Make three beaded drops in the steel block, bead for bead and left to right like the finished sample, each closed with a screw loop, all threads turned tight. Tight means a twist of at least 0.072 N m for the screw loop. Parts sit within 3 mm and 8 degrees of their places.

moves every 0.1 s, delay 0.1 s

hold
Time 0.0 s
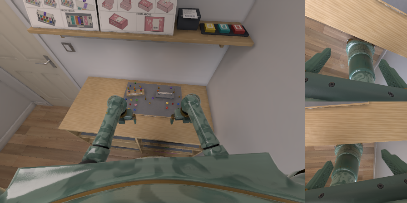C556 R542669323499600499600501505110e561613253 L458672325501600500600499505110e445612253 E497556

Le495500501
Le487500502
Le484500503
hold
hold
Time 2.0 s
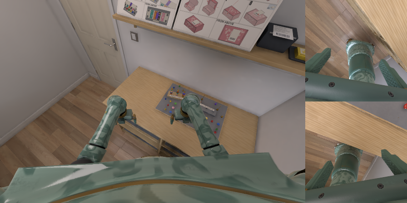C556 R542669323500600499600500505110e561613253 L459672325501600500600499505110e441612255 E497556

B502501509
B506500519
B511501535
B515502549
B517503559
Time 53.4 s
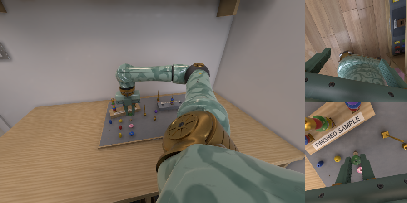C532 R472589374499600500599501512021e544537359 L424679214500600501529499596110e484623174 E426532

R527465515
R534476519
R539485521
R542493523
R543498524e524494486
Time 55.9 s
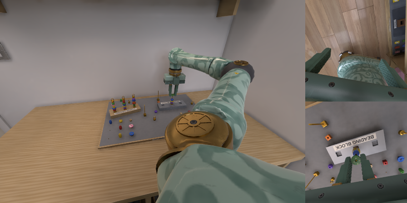C532 R530588406500600500599500511021e569534345 L423679214500600501529499596110e484623174 E426532

R500513500
R500507500
hold
R500500500
hold
hold
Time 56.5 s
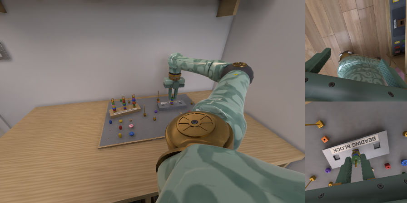C532 R530592406500600500599500512021e569535345 L423679214500600501529499596110e484623173 E426532

R500500499500500500513
hold
hold
hold
R500490500e500501500
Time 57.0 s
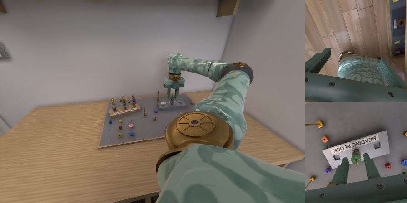C532 R530591406500600500599500512034e569535345 L423679214500600501529499596110e484623173 E426532

R500475500
R492469493
R477474482
R464484474500500500496e496491501
R458494471e493495504
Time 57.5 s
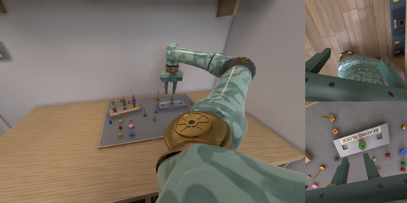C532 R521579399500600501599500511032e568530345 L423679214500600500529499596110e484623174 E426532

R456499469e491496506
R456500468e487497509
R455500468e484499511
R456500469e481501513
R455500469e477504515
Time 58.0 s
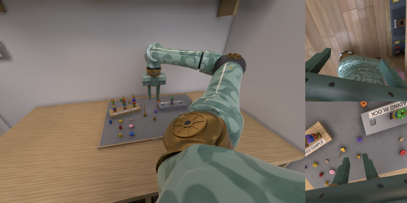C532 R494579381500600500599500511030e561528350 L424679214500600500529499596110e484623174 E426532

R456500469e473508517
R456500469
R456499468
R456502469
R457507470
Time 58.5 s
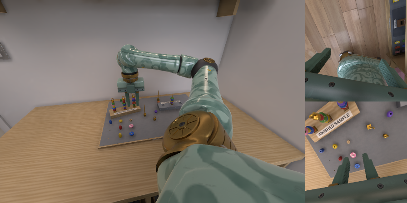C532 R469580364500600500599500512030e543537360 L423679214500600500529500596110e484623174 E426532

R464519475
R476534483
R488540491
R496536497
R499524500
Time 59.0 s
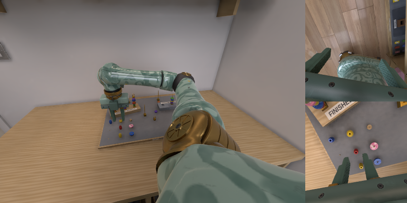C532 R460598357501600499599499511030e531549362 L423679214500600501529499596110e484623173 E426532

R500510500
hold
hold
R501499500
R501505500
R501517500
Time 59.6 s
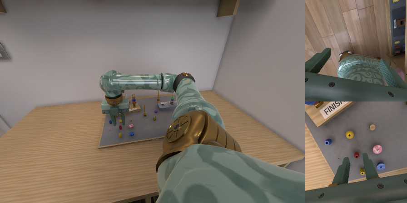C532 R460600357500600500599500511030e532549362 L423679214500600501529499596110e484623174 E426532

R501521500
R501516500
R500509500
hold
hold
